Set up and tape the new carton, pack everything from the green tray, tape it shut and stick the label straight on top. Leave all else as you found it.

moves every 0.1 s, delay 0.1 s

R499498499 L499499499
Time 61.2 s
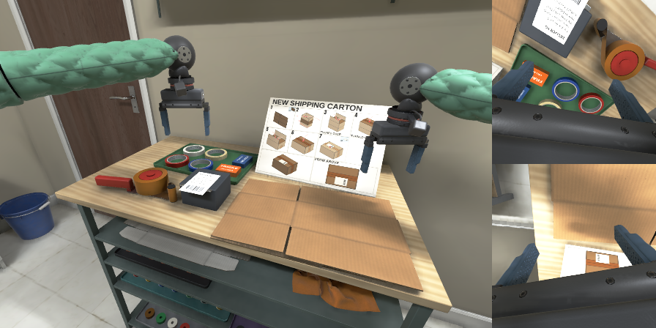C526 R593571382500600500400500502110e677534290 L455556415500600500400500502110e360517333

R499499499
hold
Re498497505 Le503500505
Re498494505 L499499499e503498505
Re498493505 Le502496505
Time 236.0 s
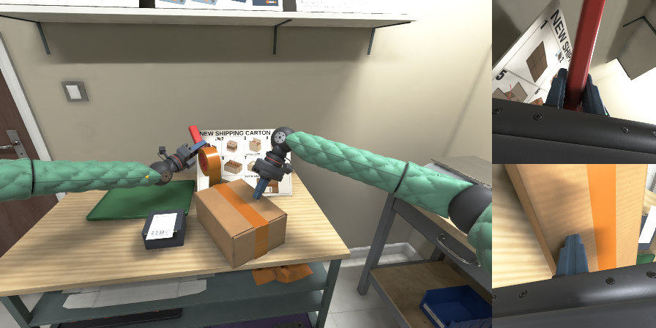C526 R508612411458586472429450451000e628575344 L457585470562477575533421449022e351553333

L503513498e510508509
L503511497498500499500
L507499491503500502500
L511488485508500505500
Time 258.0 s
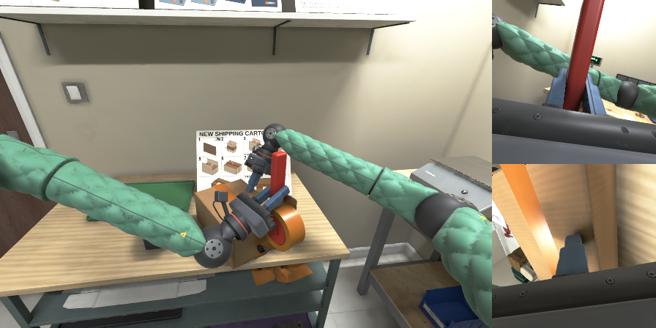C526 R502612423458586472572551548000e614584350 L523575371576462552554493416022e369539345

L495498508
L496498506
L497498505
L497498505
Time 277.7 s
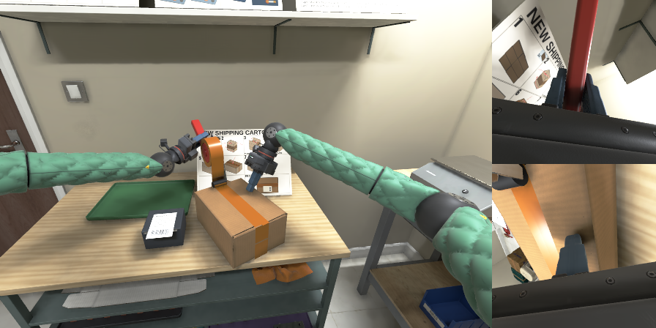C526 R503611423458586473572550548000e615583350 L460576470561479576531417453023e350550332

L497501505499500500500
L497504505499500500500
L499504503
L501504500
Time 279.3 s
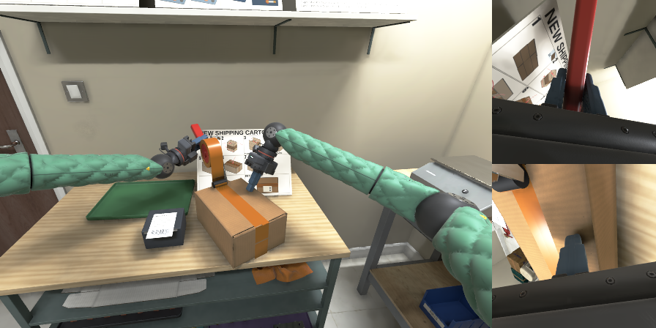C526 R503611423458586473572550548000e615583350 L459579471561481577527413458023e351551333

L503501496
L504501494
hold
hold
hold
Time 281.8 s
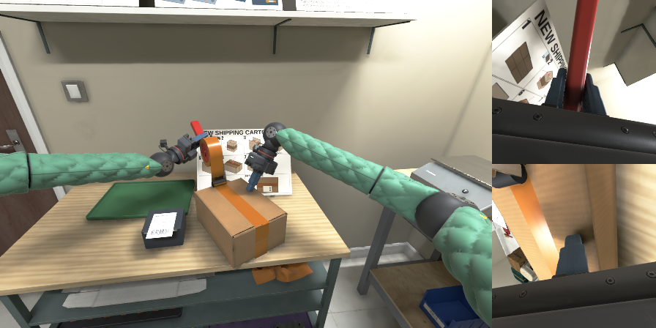C526 R503611423458586472572550548000e615583350 L459577471561480577529416455023e350551332

L497498507
L498502504
L500501501
L503503497
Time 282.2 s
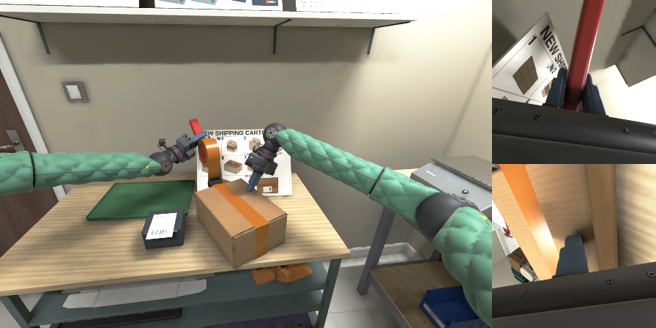C526 R503612422458586472572550548000e615584350 L456578475561479577531417453022e351552333

L505502494
L505501492
L506500491
L505499494498501499500
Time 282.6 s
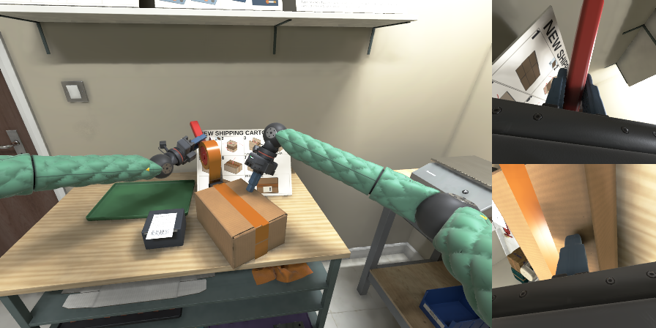C526 R503612422458586472572550548000e615584349 L457580473561479577531417453022e351553333

hold
hold
hold
L502505497
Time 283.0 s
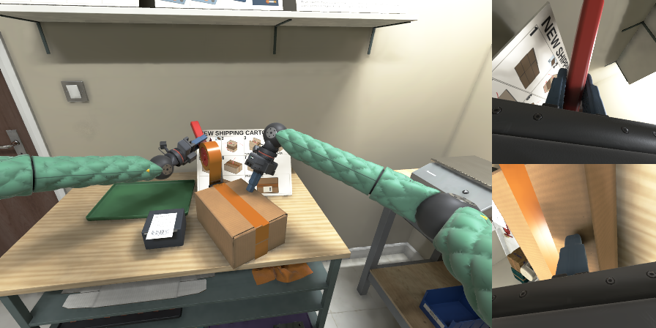C526 R503612422458586472572550548000e615583349 L458580472561478576532419451022e351553333

L502512498
L502516498e508509507
L503515497e508508507
L504512496498500499500e508507507
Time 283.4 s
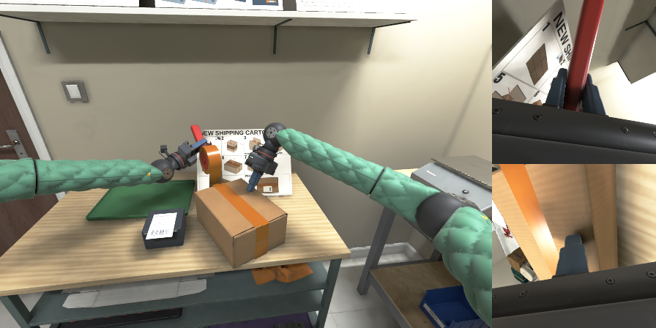C526 R503611422458586472572550548000e615583349 L458584472561478576531418452022e352554334

L504510495
L504508495499500499500
L506506493500501500500
L509497489504501503500
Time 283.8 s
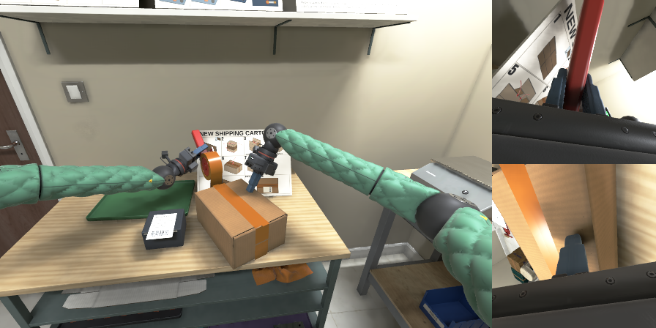C526 R503612422458586473572550548000e615584349 L458590471561477576533420449022e352557334

L510489485507501505500
L510485485507500505500
L509487487506500504500
L508490489505501503500
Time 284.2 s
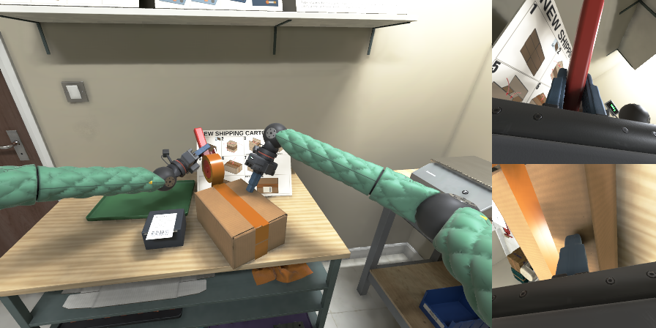C526 R503612422458586473572550548000e615584349 L462587466563474573539430440022e351557333

L507491491504501502500
L505494494502500501500
hold
hold
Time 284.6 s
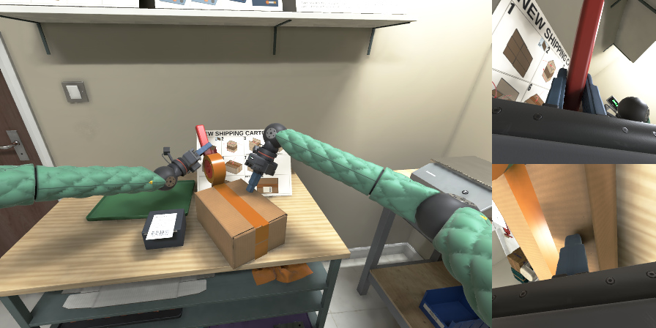C526 R503612422458586473572550548000e615584349 L463584464564471571542436436022e351557333

hold
L494492505501500500500e507497506
L483486510502499500500e505495504
L465488502500493495500e491504492
L450497489498487488500e478518480
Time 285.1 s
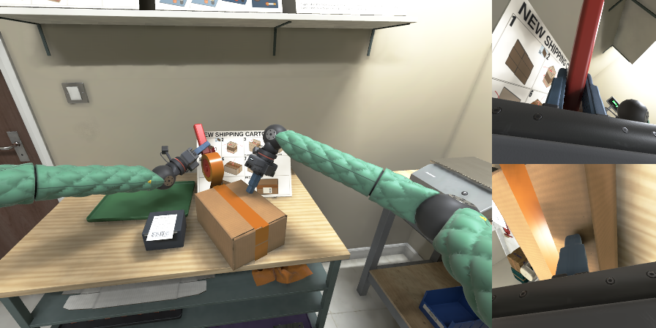C526 R503613422458586473572550548000e615584349 L460582466564470570542437435022e350556333

R500506498 L439499481497483484500e473520475
L438502479497483483500e474519473
L441502478497484483500e477518474
L443504477496483484500e480513476
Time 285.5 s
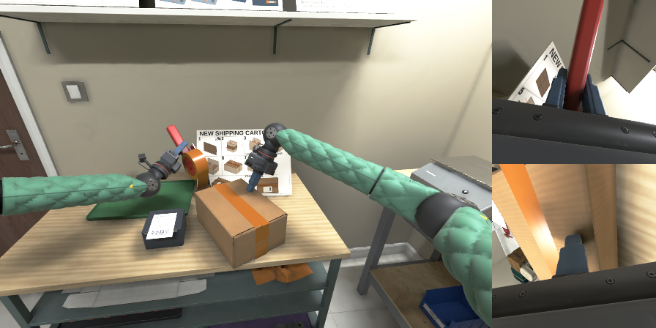C526 R503612423458587473572550548000e615584350 L436581460541462583542427446022e338561321

L442505474493480485500e479508473
L443508471489478486500e481504474
L445509469487477486500e483502475
L445512467486476486500e485500477
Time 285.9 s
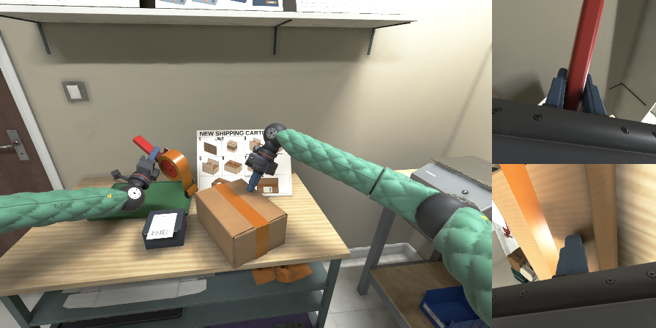C526 R503612423458586473572550548000e616584350 L412585450508466594538414465022e328564307

L446513466486476486500e487499479
L450514466486477487500e489501481
Re493505502 L452515465482478487500e490497481
L456519464478480488500e490494481
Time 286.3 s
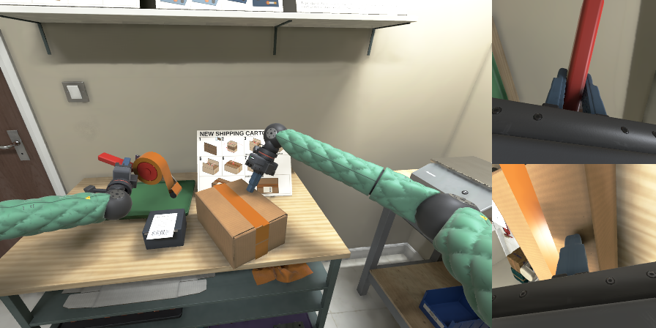C526 R503612423458586473572550548000e616584350 L389591436471487595528404496022e320563296

L458520463474481489500e490493482
L462521462473482489500e492493484
Re494504502 L465523461472482488500e494494487
L468523460472483488500e496494490
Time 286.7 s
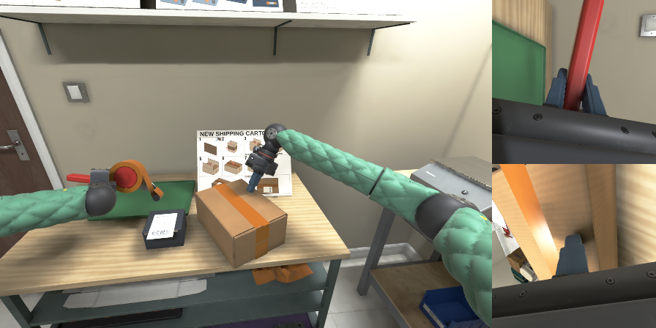C526 R503612423458586473572550548000e616584350 L371601421447524581511407534022e315560286

L475525460471485488500e498497493
L483525460471487488500e499497497
L491527461471492487500e499499497
Re493504503 L497527460470496485500e499499497
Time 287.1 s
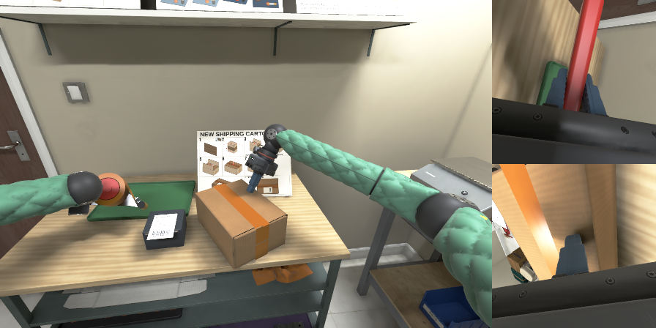C526 R503612423458586473572550548000e616584350 L359612405439561551487429570022e313559280

L502528460470497485500e500501500
L506528461470498485500e502504505
L508528462469498485500e504502509
L508529465471498485500e504503511
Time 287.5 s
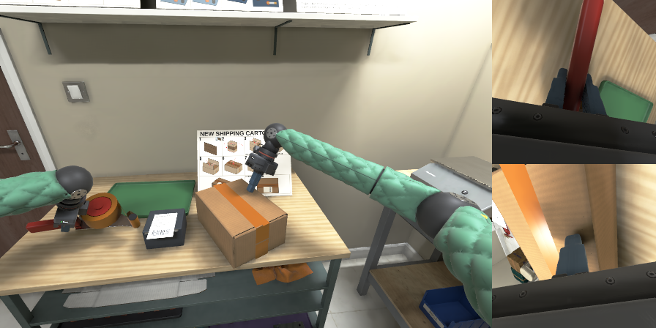C526 R503612423458586473572550548000e616583350 L359625388452586515474470592022e312559278

L506529477482498490500
L503529488492499495500
L502523496
L502514499501500500524
